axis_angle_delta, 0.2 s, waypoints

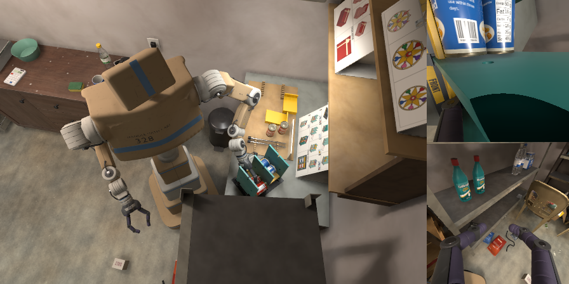R 333 -250 990, 85 11 -52, 17 -98 6, 40, tips 0 -29 146, 0 28 147. L 332 372 924, 69 12 -72, 71 14 70, 48, tips 0 33 146, 0 -32 147. Base. Camera 644 7 2306, -40 17 -90, 42 91 -1

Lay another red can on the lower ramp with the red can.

right position: 0.0 0.0 0.0; gripper: 4.0; thumb: 0.0 0.1 0.0; index: 0.0 0.1 -0.1
left position: 0.0 0.0 0.0; gripper: 5.3; thumb: 0.0 0.2 0.0; index: 0.0 -0.2 0.0
